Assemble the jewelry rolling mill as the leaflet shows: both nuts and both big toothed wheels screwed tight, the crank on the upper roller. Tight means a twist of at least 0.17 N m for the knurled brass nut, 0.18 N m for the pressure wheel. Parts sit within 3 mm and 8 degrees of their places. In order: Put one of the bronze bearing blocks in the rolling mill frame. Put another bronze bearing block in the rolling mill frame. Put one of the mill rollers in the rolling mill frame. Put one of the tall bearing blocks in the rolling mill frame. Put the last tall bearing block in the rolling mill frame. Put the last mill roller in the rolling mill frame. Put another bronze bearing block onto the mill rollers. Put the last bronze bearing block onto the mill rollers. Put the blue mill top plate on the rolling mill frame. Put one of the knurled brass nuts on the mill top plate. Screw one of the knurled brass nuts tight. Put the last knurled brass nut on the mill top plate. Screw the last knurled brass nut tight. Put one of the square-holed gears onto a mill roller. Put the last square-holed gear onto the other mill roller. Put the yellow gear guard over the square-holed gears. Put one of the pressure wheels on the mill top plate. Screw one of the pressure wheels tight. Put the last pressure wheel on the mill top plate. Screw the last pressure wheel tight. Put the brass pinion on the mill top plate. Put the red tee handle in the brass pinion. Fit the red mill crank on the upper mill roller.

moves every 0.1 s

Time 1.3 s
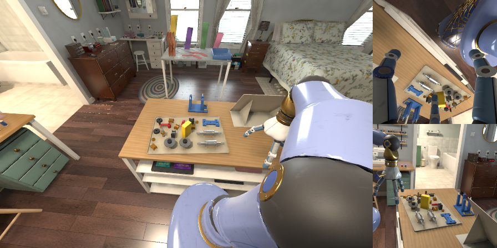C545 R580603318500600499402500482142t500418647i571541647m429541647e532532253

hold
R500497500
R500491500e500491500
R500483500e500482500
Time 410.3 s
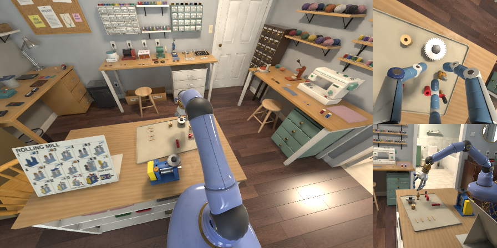C545 R496662428496594534599499512039t500473647i524514647m476514647e513571333

R501524526
R500514512
hold
R499500500
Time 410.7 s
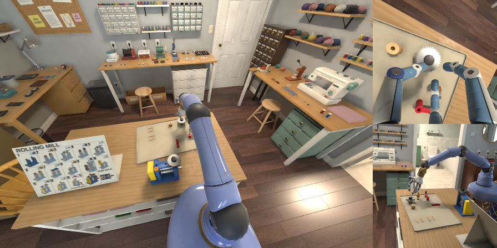C545 R496669435496593537599499513040t500472647i524514647m476514647e513580337

hold
Rt500487500i492496500m507496500
Ri494496501m506496501
Ri494496501m506496501
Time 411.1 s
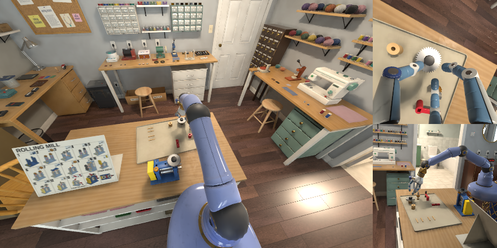C545 R496669435496593537599499513040t500463647i520512647m480512647e513580337

Ri492495500m507496500
Ri493496499m507496499
Ri495497499
hold
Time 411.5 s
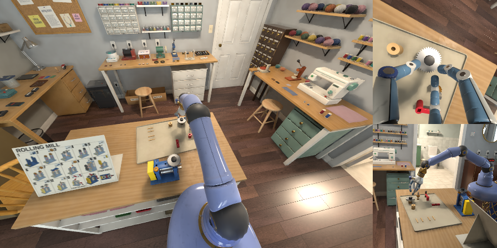C545 R496669435496593537599499513031t500459647i513507647m487508647e513580337

hold
hold
hold
R500508503
R500516505
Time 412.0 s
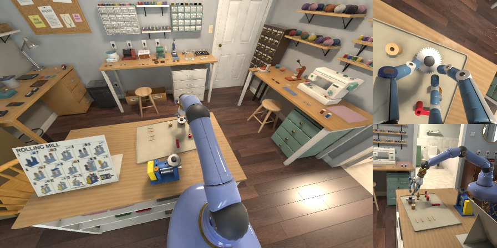C545 R496670435496593537599499513030t500459647i512507647m488507647e513581338

R500520507
R500520508
R498517507
R497512504
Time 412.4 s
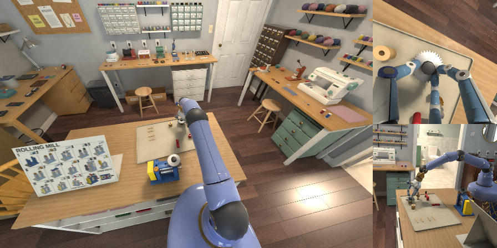C545 R495679438496593537599499513030t500459647i512507647m488507647e512589341

R498506502
hold
Rm498500502
R500501500m497500503
Rt500503500i497498500m500499501
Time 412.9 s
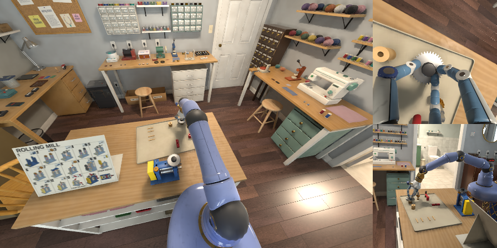C545 R495679439496593537599499513028t500459647i512507647m490506646e512590342

Rt500505500i495497500m503498501
Ri495497500m504497500
Rt500505500i494497499
Rt500501500i498499499m500499500
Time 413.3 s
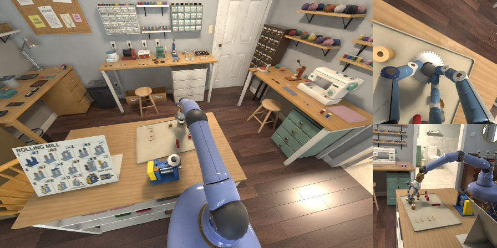C545 R495680439496593537599499513020t500463647i508505648m493505646e512590342

Rt500509497i488493492m509494493
Rt500519494i479487484m520488485
Rt500525490i472483476m526484477
Rt500518494i479487484m519488485
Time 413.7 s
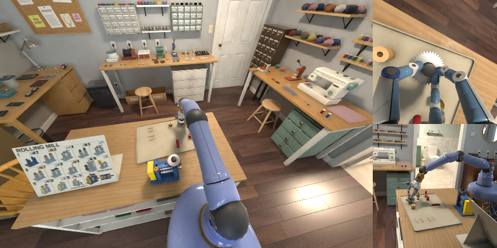C545 R495680439496593537599499513017t500465646i506504646m494504645e512591342

Rt500516495i481488486m517488487
Rm518489487
hold
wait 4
R500487500
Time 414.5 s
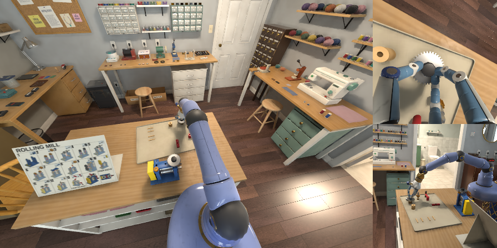C545 R495680439496593537599499513017t500465646i506504646m494504645e512591342

R500475500
R500469500t500518494i481487485m519488485
R500471500t500520493i479485483m522486483
R500482500t500523492i476484480m524485480
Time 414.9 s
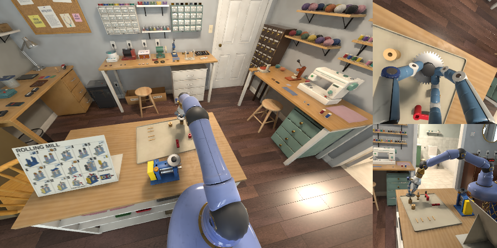C545 R495669439496593537599499513016t500465646i506504646m495504645e512585340

Rt500524491i475484479m525484479
hold
hold
R498492493
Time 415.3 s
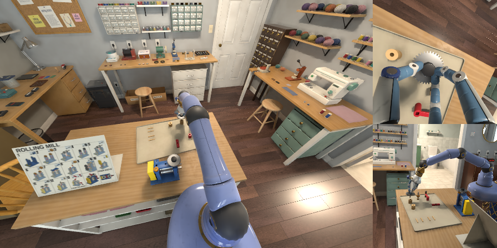C545 R495667439496593537599499513016t500465646i506504646m495504645e513584339

R496486486500499500500
R493482476499495500500
R490483468498491499500
R489484463497488498500
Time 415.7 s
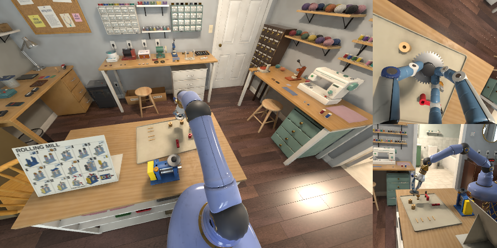C545 R492661429494593536598498520016t500465646i506504646m495504645e512572333

R488485461497486497500
R488487461496484498500
R487488462496483498500
R488489463496482498500
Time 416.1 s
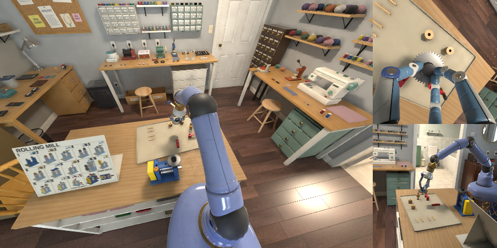C545 R487656413490595531591496542016t500465646i506504646m495504645e514560324

R489490464496482498500i476483479
R490491465497481499500
R490491467497481499500
R490492467497481499500
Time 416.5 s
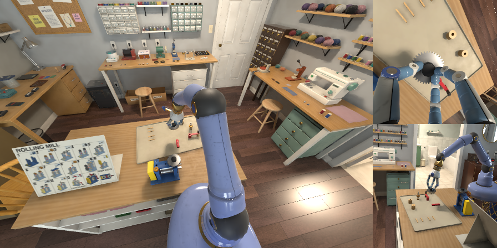C545 R482652398485596524576496565016t500465646i506503646m495504645e518552317

R490492468497482500500
R490492468497482500500
R490493468498481500500
R490493469499481501500
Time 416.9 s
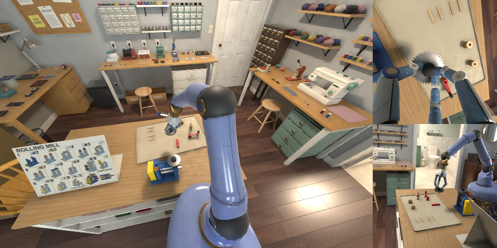C545 R478650383480597516555497583016t500465646i506503646m495504645e521546311

R490493468499482502500
R490494467498482502500
R490494467499481501500
R489494466499481502500e510493489
